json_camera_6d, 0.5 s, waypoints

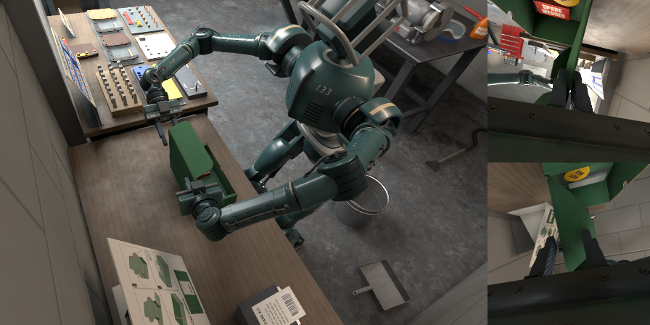R -223 -71 950, 36 92 -13, 87 -28 39, 38. L -150 53 860, -39 -42 82, -92 23 -32, 9. Base. Camera 1647, 13 -63 -77
{"right": {"position": [-0.223, -0.071, 0.950], "rotation": [-0.326, 0.259, 0.909, 0.875, -0.282, 0.395], "gripper": 0.038}, "left": {"position": [-0.150, 0.053, 0.860], "rotation": [0.056, 0.879, 0.473, -0.921, 0.228, -0.315], "gripper": 0.009}, "base": [0.000, 0.000, 0.000]}

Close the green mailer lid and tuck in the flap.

{"right": {"position": [-0.217, -0.048, 0.933], "rotation": [-0.364, 0.274, 0.890, 0.823, -0.353, 0.446], "gripper": 0.000}, "left": {"position": [-0.149, 0.053, 0.860], "rotation": [0.058, 0.879, 0.474, -0.922, 0.229, -0.312], "gripper": 0.000}, "base": [0.000, 0.000, 0.000]}
